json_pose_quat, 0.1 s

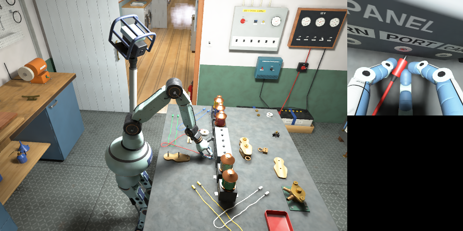R 520 9 17, 59 -17 -79, -33 -94 -4, 11, tips 0 -23 152, 12 7 147, -2 3 146. Base. Camera 352 -1206 1196, -7 82 -57, 100 9 1
{"arm": {"position": [0.520, 0.009, 0.017], "rotation": [0.036, 0.932, -0.166, 0.320], "gripper": 0.011, "thumb": [0.000, -0.023, 0.152], "index": [0.012, 0.007, 0.147], "middle": [-0.002, 0.003, 0.146]}, "base": [0.000, 0.000, 0.000]}

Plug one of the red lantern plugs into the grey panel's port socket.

{"arm": {"position": [0.520, 0.006, 0.010], "rotation": [0.044, 0.934, -0.164, 0.314], "gripper": 0.000, "thumb": [0.000, -0.014, 0.149], "middle": [-0.002, -0.001, 0.143]}}
